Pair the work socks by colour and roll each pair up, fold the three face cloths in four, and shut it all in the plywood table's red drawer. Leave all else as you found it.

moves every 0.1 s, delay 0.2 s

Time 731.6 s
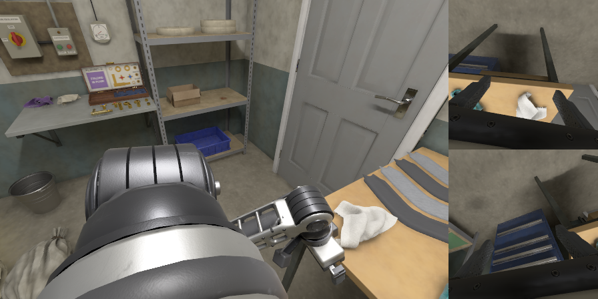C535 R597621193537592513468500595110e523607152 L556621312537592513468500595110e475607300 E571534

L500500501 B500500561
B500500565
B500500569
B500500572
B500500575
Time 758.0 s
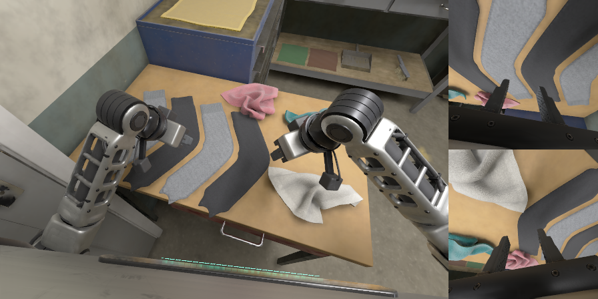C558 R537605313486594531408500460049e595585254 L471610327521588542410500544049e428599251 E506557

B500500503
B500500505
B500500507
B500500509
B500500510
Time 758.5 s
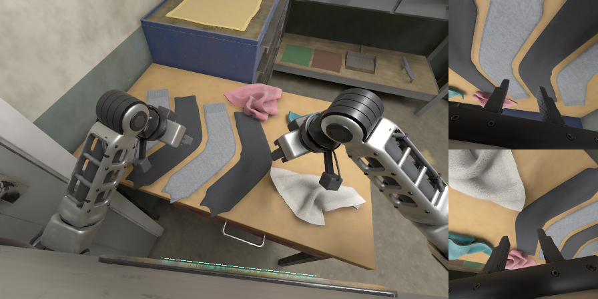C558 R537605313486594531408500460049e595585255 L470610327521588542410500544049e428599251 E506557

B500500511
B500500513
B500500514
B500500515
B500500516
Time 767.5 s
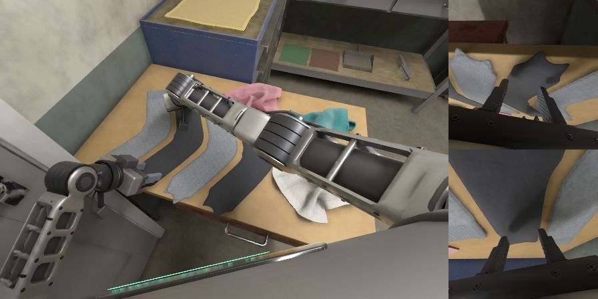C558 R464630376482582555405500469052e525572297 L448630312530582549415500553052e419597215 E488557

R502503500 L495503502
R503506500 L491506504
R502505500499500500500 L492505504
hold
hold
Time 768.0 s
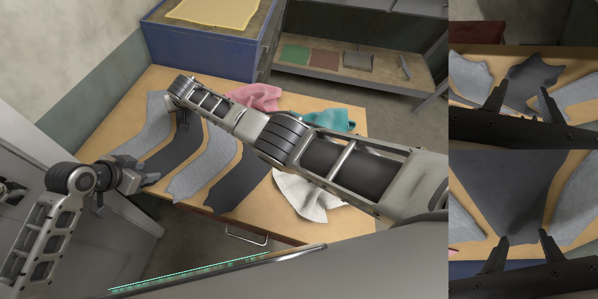C558 R464631376482582555405500469052e525572297 L446631313530582549415500553052e418596215 E488557

hold
R500501500
R500502500 L500502500
R500503500 L500503500
R500503500 L501503500
R500503500 L501503500
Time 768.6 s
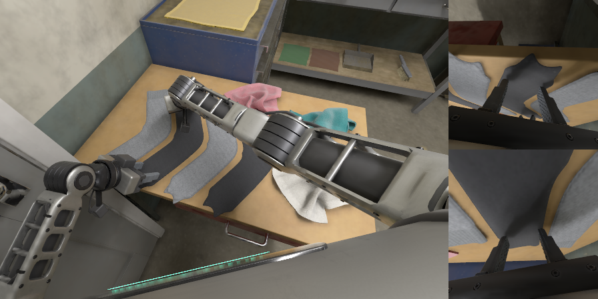C558 R464632376482582554405500469052e525572297 L445632313530582549415500553052e417596216 E488557

R500503500 L500503500
R500504500 L500503500
R500504500 L500503500
R500503500 L500504500
L500504500
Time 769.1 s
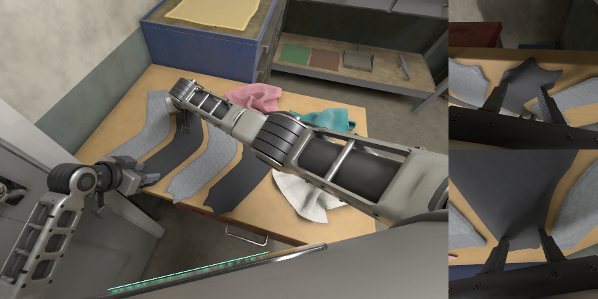C558 R464634376482582554405500469052e524572297 L445634313530582549415500553052e418596215 E488557

R501504500 L500505500
hold
L500504499
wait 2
R501504500500500500490 L500504500499500500490
R501505500500500500490 L500504500499500500490
hold
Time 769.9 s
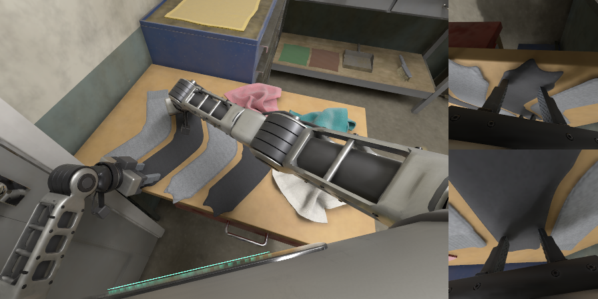C558 R464634376482582555405500468052e524572297 L445634313530581550415500553052e418596215 E488557

R501505499499500500503 L499504499499500500503
R501505499499500500493 L499504499499500500493
R502505500499501499490 L500504500499500500490
R502505500499501499490 L500503500
L500504499499500500503
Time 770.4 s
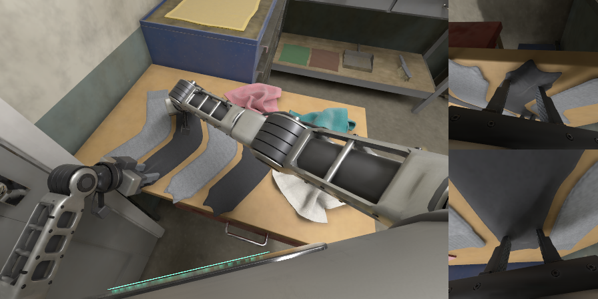C558 R464634376481581555405500468043e524572297 L445634313531581550415500553038e418596215 E488557

R501504499499500500495 L500504500499500500493
L500503499499500500490
L499504499499500500496
R502505499 L499504499499500500503
R502505500499500500490 L499503500499499501490
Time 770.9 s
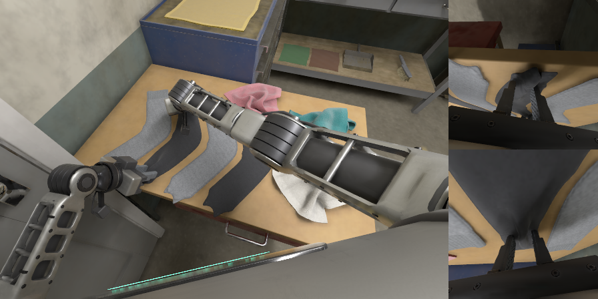C558 R464634376482581555405500468029e524572297 L445634313531581549415500553027e418596215 E488557

R502505499499500500490 L499504500499499501490
R502505499499500500503 L500504499499500500504
hold
R502505500499501499490 L500504499499500500490
R502505500499501499490 L500504499499500500490
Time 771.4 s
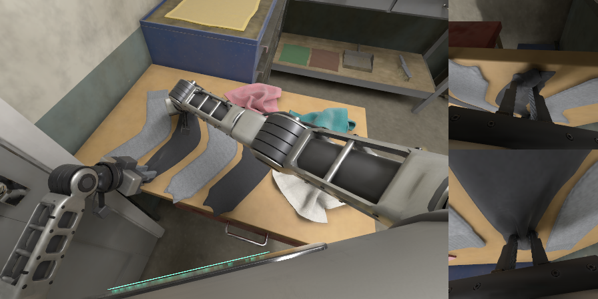C558 R464634376481581555405500468022e524572297 L445634314530581550415499552023e418596215 E488557

hold
hold
R501505499499500500495 L500504500498500500495
hold
hold
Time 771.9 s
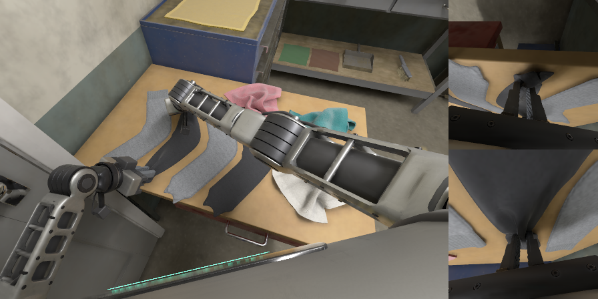C558 R464634376482582555405500469013e524571297 L445634313530581550415500552013e418596215 E488557

hold
L500504499499500500495
hold
hold
hold
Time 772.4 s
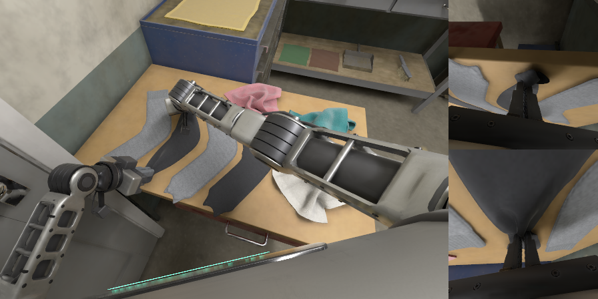C558 R464634376482581555405500468006e524572297 L445634313530582549415500552003e418596216 E488557

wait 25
R502506499499500499495
hold
R501505499
hold
hold
hold
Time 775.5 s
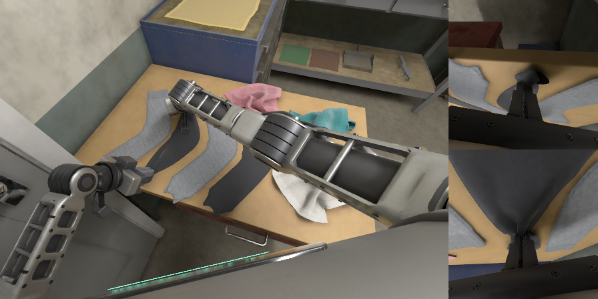C558 R464634376482582555405500468003e524572297 L445634313530582549415500552003e418597216 E488557

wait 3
Le493497501
Le481492503
L500504500e473487506
Le471485507
Le472484508
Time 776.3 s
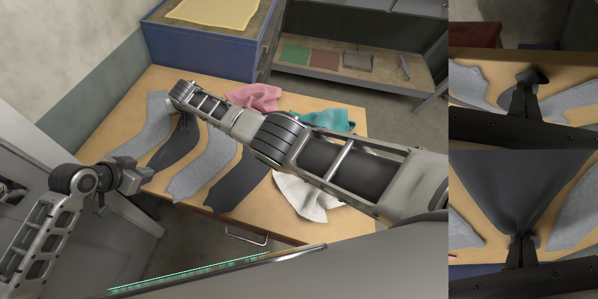C558 R464634376482582555405500468003e523571297 L445634314530582549415500552003e414595216 E488557

Le473483509
R502498499 L500497499e479486508
R503486499 L502485499
R504475500499501500500 L503474499500501500500
R504471499 L503471499500501501500
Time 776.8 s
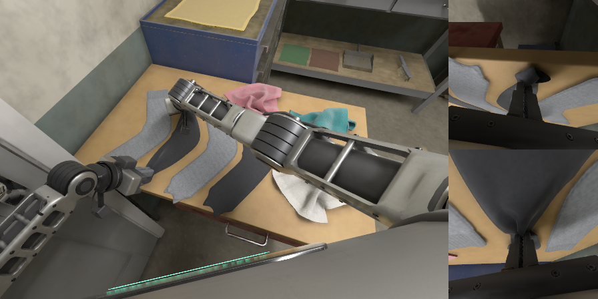C558 R465633375482582554405500468003e524572296 L446633313530582548415501552003e401587220 E488557

R509474497 L508474497
R517478495 L517477495
R524480494 L524479493
R525480493 L526480493
R527485492 L527486492
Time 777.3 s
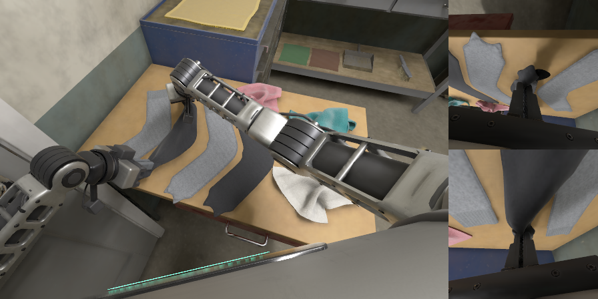C558 R470619374482582554405500469003e533576297 L451618311530582548415500553003e399585223 E488557

R530494491 L530494490
R533500490 L533499490
R533501490 L534500490
R533501490e532507492 L533501490
R533500490 L533501490
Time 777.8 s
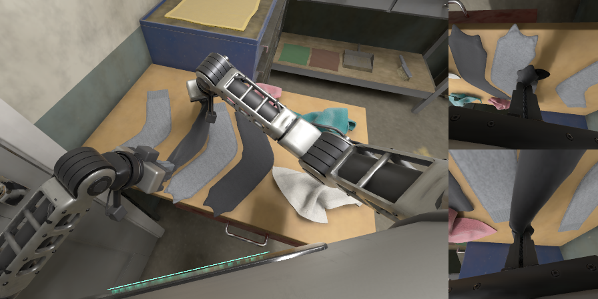C558 R486614369482582554405500469003e549582295 L467614307530582548415500553003e407591227 E488557

R532500490 L533500490
R532501490 L533500489
R533501490 L533500489
R533500490 L533500490
R531501491 L531502491
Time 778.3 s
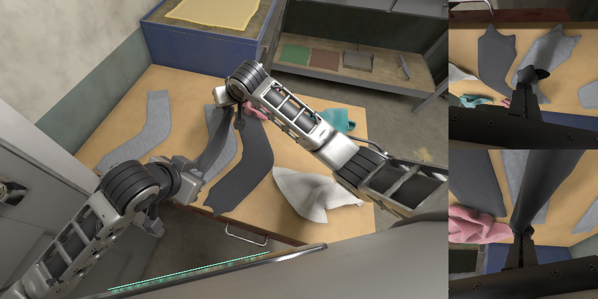C558 R502614364482582554405500469003e566586290 L483614302530582548415500553003e419597229 E488557

R527504492 L527505491
R525506492 L525506492
R525506493 L525505492e515503502
R518505495 L518504494e508501505
R508502498 L507502498
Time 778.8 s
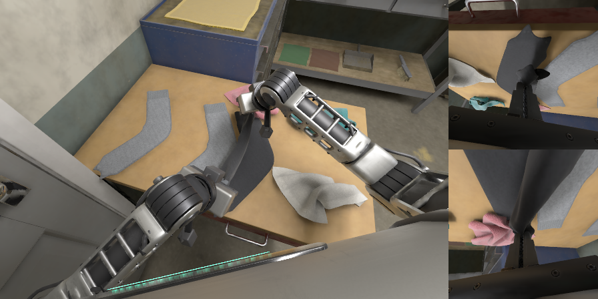C558 R520616359482582554405500469003e580586282 L501616297530582548415500553003e432600229 E488557

L501500500
hold
hold
hold
hold
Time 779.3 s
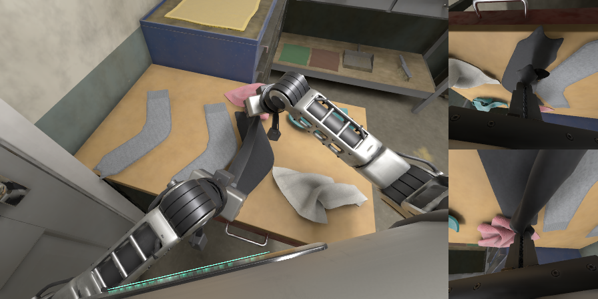C558 R523616358483582554405500469003e584586280 L504616295530582548415500553003e434601231 E488557

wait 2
R504490499 L504490499
R507480498 L508480497
R509475497 L509475497e512499516
R509476497 L509475497e512498518
R509476498500499500500 L509475498500500499500e515498515
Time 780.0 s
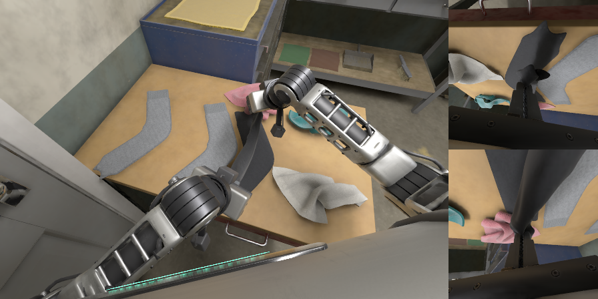C558 R525611357482582554405500469003e585585281 L506611295530582548415500553003e437601232 E488557

R510478498 L511477497e517498513
R516486496 L517485495e515497515
R522495493 L523495493e512496517
R526500492 L525500492e511495517
R526500492 L526500492e512494517
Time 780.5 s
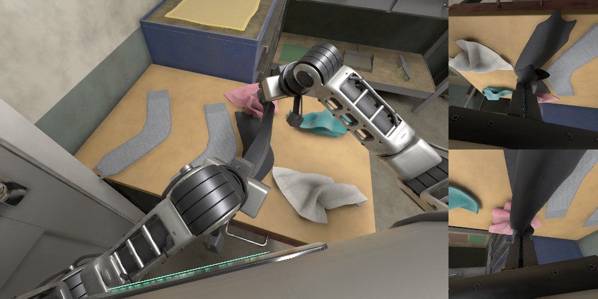C558 R532600355482582554405500468003e591581281 L513600293530582549415500553003e444600241 E488557

R526500492 L526500492e513493517
R524501493 L524500493e512493516
R515500496 L514500495e508496510
R505500499 Le502499503
L500500500
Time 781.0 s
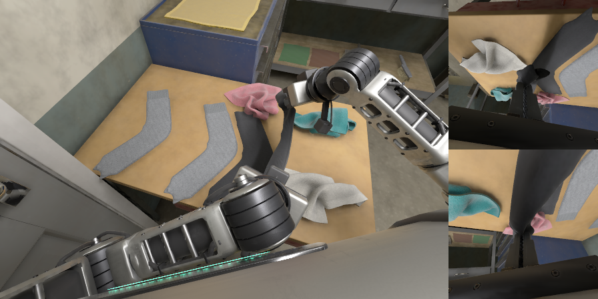C558 R545601351482582554405500468003e603576273 L526600289530582549415500553003e451596250 E488557

hold
hold
R500506500 L500507500
R499513500 L500513500
R499516500501501500500 L500516500
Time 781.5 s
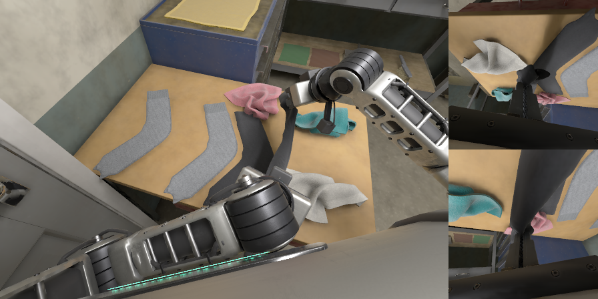C558 R546600351482582554405500468003e604576272 L527600289531582548415500553003e452596251 E488557

R500515500 L500516500
R500515500 L500516500501500500500
R499516500 L500516500
R496517501 L497517501
R493519502 L493518502
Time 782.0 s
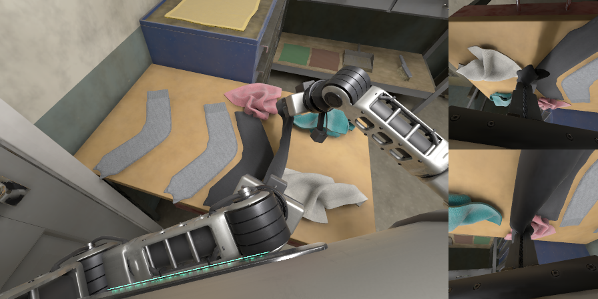C558 R545609351482582555405500469003e603578270 L527609289530582549415500553003e448597248 E488557

R492520502 L491520503
R491519502 L491520503
R490514503 L490515503
R488509504 L488510504
R487507504 L488507504
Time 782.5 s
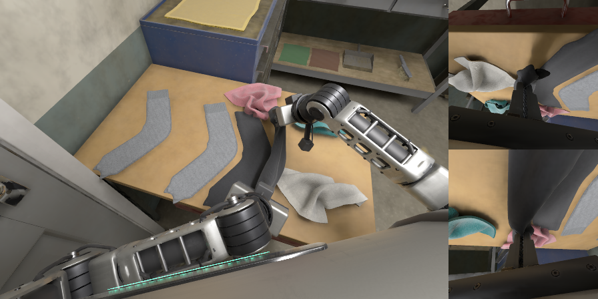C558 R541619352482582554405500469003e599582269 L523619290530582549415500553003e442598245 E488557

R487507504 L487507504e486498501
R487508504 L487507504e486497501
R487507505 L487507504
R484507505 L484507504
R481507506 L481507505
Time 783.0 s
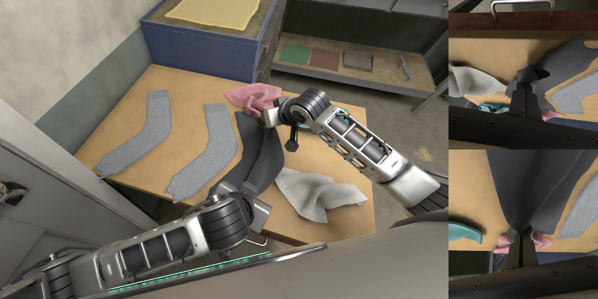C558 R534623355482582555405500469003e593586271 L516623292530582549415500553003e434598244 E488557

R480507506 L480507506
R480506506 L480507507
R480506506 L480507506
R481506505 L481506506
R489504504 L488504504
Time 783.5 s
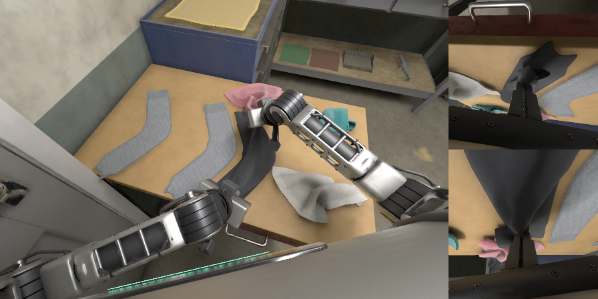C558 R524627358482582555405500469003e584589275 L506627295530582549415500553003e424596242 E488557

hold
R500500500
hold
hold
hold
hold
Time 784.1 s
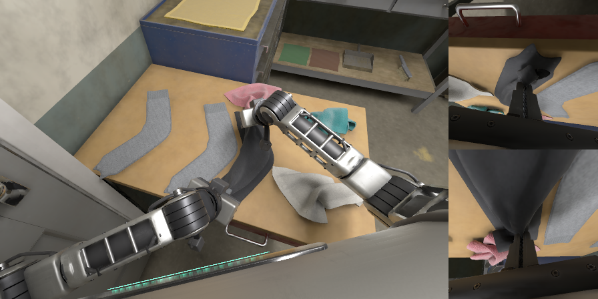C558 R520628359482582555405500469003e579590276 L502628296530582549415500553003e420595241 E488557

R501504500 L501504499
R502507499 L501508499
R502509499 L502510499499500500500
R502509499 L502509498
R501506499
R500502500500499501500
R500501500 L500500500
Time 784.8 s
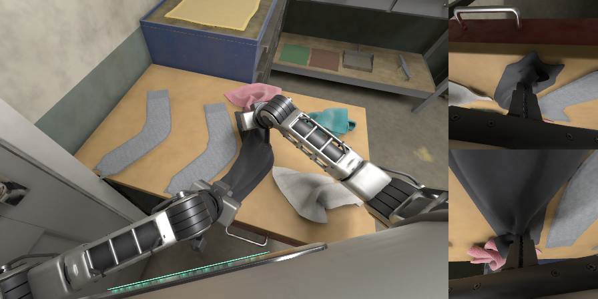C558 R521632359482582555405500469003e579591275 L502632296530582549415500553003e420595240 E488557

R501501500500500500500
R500500500
R499500500500500500510 L500500500500500500510
hold
R500500500
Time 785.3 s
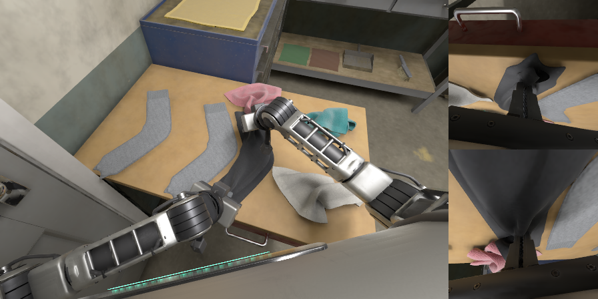C558 R521632358481582555405500468003e580591275 L503632296530582549415500553003e420595240 E488557

L500500500
hold
hold
R500500500500500500514 L500500500500500500514
hold
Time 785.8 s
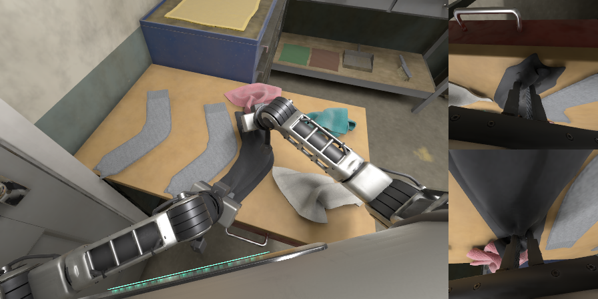C558 R521632358481582555405499468013e580591275 L503632296530582549415500553013e420595240 E488557

hold
hold
R500500500500500500515 L500500500500500500515
hold
R500500500500500500513 L500500500500500500513
